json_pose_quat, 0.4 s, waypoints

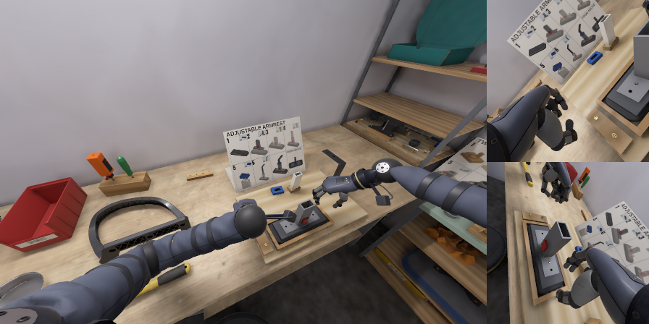R 536 -259 119, 0 0 -100, 23 97 0, 46, tips 15 16 124, 24 77 125, 6 77 125, -10 40 66, -21 39 60. L 429 24 108, 0 0 -100, -98 -20 0, 11, tips 17 -29 106, 18 -65 108, 6 -43 74, -10 -40 66, -22 -39 60. Base. Head 7 41. Camera 134 11 647, 75 10 -66, 13 -99 0
{"right": {"position": [0.536, -0.259, 0.119], "rotation": [0.000, -0.118, -0.993, 0.002], "gripper": 0.046, "thumb": [0.015, 0.016, 0.124], "index": [0.024, 0.077, 0.125], "middle": [0.006, 0.077, 0.125], "ring": [-0.010, 0.040, 0.066], "little": [-0.021, 0.039, 0.060]}, "left": {"position": [0.429, 0.024, 0.108], "rotation": [0.001, 0.776, -0.631, 0.000], "gripper": 0.011, "thumb": [0.017, -0.029, 0.106], "index": [0.018, -0.065, 0.108], "middle": [0.006, -0.043, 0.074], "ring": [-0.010, -0.040, 0.066], "little": [-0.022, -0.039, 0.060]}, "base": [0.000, 0.000, 0.000], "head": [0.129, 0.719]}

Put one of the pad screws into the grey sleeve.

{"right": {"position": [0.536, -0.258, 0.120], "rotation": [0.001, -0.120, -0.993, -0.002], "thumb": [0.015, 0.017, 0.124]}, "left": {"position": [0.431, -0.010, 0.061], "rotation": [0.000, 0.770, -0.639, 0.000], "thumb": [0.018, -0.028, 0.106], "index": [0.017, -0.066, 0.108], "middle": [0.006, -0.043, 0.075], "little": [-0.021, -0.039, 0.059]}, "base": [0.000, 0.000, -0.001]}
